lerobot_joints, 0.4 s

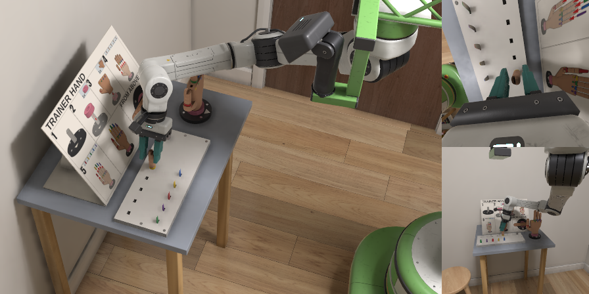R joints 41 57 -79 73 -110 78 -55, 873 80 77, 4 30 -95, 99 -13 0, 30. Torso joints 459. Base. Camera 461 1322 1641, 11 -64 -76, -98 -20 3
{"j1.pos": 40.5, "j2.pos": 56.7, "j3.pos": -79.5, "j4.pos": 72.6, "j5.pos": -110.1, "j6.pos": 78.5, "j7.pos": -55.0, "grip.pos": 32, "t1.pos": 458.5, "forward.pos": 0.0, "left.pos": 0.0, "turn_left.pos": 0.0}

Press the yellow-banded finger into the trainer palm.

{"j1.pos": 40.5, "j2.pos": 56.7, "j3.pos": -79.5, "j4.pos": 72.6, "j5.pos": -110.1, "j6.pos": 78.5, "j7.pos": -55.0, "grip.pos": 10, "t1.pos": 458.5, "forward.pos": 0.0, "left.pos": 0.0, "turn_left.pos": 0.0}
